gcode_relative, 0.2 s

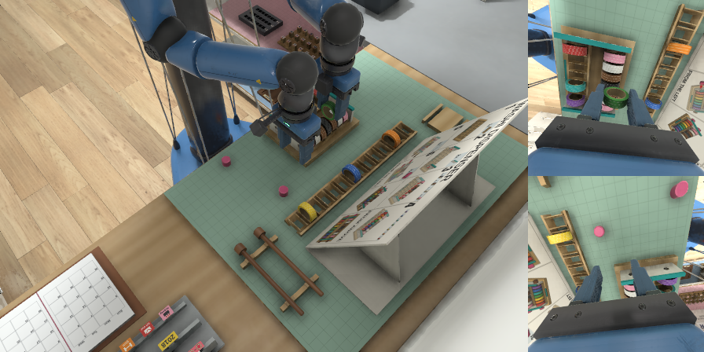R 468 -107 101, 0 0 -100, -100 0 0, 52. L 452 27 122, 1 0 -100, 100 0 1, 42. Base. Camera 856 -507 832, -44 34 -83, 67 74 -5

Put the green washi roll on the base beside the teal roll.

T1 G91 G1 X37.6 Y-23.8 Z-0.4
T2 G91 G1 X-46.1 Y-2.9 Z-1.0 A0.0 B0.0 C0.0 S38.8
